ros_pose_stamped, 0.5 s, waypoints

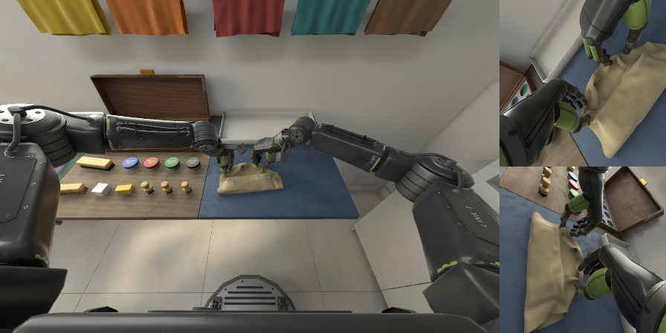R 537 -47 842, 5 1 -100, 47 88 3, 24, tips 15 27 124, 21 66 125, 4 66 125, -12 67 122, -28 69 109. L 515 89 835, -16 5 -99, -94 28 17, 21, tips 15 -29 124, 21 -65 125, 4 -65 125, -13 -65 122, -28 -67 109. Base. Head 0 49. Camera 102 0 1325, 66 0 -75, 0 -100 0
right_pose: {position: {x: 0.5367, y: -0.0472, z: 0.8421}, orientation: {x: 0.241, y: 0.970, z: 0.011, w: 0.022}}
right_gripper: {position: 0.0238}
right_thumb: {thumb_x: 0.0148, thumb_y: 0.0272, thumb_z: 0.1242}
right_index: {index_x: 0.0212, index_y: 0.0659, index_z: 0.1252}
right_middle: {middle_x: 0.0039, middle_y: 0.0662, middle_z: 0.1250}
right_ring: {ring_x: -0.0122, ring_y: 0.0670, ring_z: 0.1219}
right_little: {little_x: -0.0277, little_y: 0.0691, little_z: 0.1092}
left_pose: {position: {x: 0.5151, y: 0.0889, z: 0.8347}, orientation: {x: 0.596, y: -0.799, z: -0.070, w: 0.049}}
left_gripper: {position: 0.0212}
left_thumb: {thumb_x: 0.0150, thumb_y: -0.0286, thumb_z: 0.1241}
left_index: {index_x: 0.0208, index_y: -0.0647, index_z: 0.1253}
left_middle: {middle_x: 0.0043, middle_y: -0.0649, middle_z: 0.1255}
left_ring: {ring_x: -0.0126, ring_y: -0.0654, ring_z: 0.1216}
left_little: {little_x: -0.0278, little_y: -0.0671, little_z: 0.1092}
base: {forward: 0.0000, left: 0.0000, turn_left: 0.000}
head: {pan: 0.002, tilt: 0.850}

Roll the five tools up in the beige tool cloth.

right_pose: {position: {x: 0.5369, y: -0.0461, z: 0.8213}, orientation: {x: 0.237, y: 0.971, z: 0.013, w: 0.028}}
right_gripper: {position: 0.0239}
right_thumb: {thumb_x: 0.0149, thumb_y: 0.0277, thumb_z: 0.1243}
right_index: {index_x: 0.0213, index_y: 0.0656, index_z: 0.1252}
right_middle: {middle_x: 0.0039, middle_y: 0.0658, middle_z: 0.1250}
right_ring: {ring_x: -0.0122, ring_y: 0.0672, ring_z: 0.1219}
right_little: {little_x: -0.0277, little_y: 0.0689, little_z: 0.1092}
left_pose: {position: {x: 0.5141, y: 0.0875, z: 0.8182}, orientation: {x: 0.603, y: -0.793, z: -0.072, w: 0.051}}
left_gripper: {position: 0.0207}
left_thumb: {thumb_x: 0.0151, thumb_y: -0.0287, thumb_z: 0.1245}
left_index: {index_x: 0.0208, index_y: -0.0651, index_z: 0.1253}
left_middle: {middle_x: 0.0043, middle_y: -0.0653, middle_z: 0.1255}
left_ring: {ring_x: -0.0127, ring_y: -0.0658, ring_z: 0.1217}
left_little: {little_x: -0.0278, little_y: -0.0669, little_z: 0.1092}
